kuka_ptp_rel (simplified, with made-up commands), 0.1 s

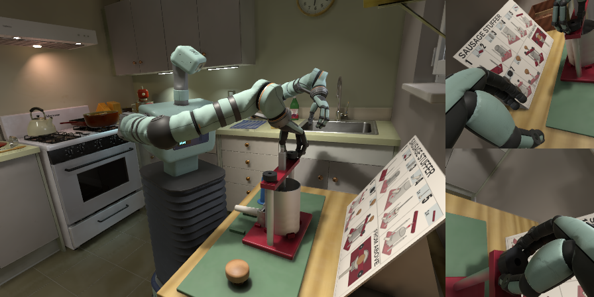R joints 98 30 -56 65 120 -85 9, 582 42 220, -1 -1 -100, 33 94 -1, 28, tips 13 19 104, 18 60 105, 4 60 104. L joints 80 92 -54 98 141 -75 28, 509 300 262, -15 -31 -94, -91 42 0, 39, tips 13 -13 104, 18 -65 106, 4 -65 105. Torso joints 226. Base. Camera 976 -551 448, -74 61 -28, 65 76 -6

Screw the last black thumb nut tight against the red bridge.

R: PTP_REL {A1 2.04, A2 1.37, A3 -3.98, A4 3.92, A5 -5.75, A6 1.44, A7 15.13}
R: GRIP(12.8)
R: SET_thumb({thumb_x 0.1, thumb_y 1.3, thumb_z -0.1})
R: SET_index({index_x -0.3, index_y -1.4, index_z -0.3})
R: SET_middle({middle_x 0.1, middle_y -1.4, middle_z -0.2})
L: PTP_REL {A1 0.03, A2 -0.09, A3 -0.02, A4 -0.06, A5 -0.04, A6 -0.04, A7 0.04}
L: GRIP(39.9)
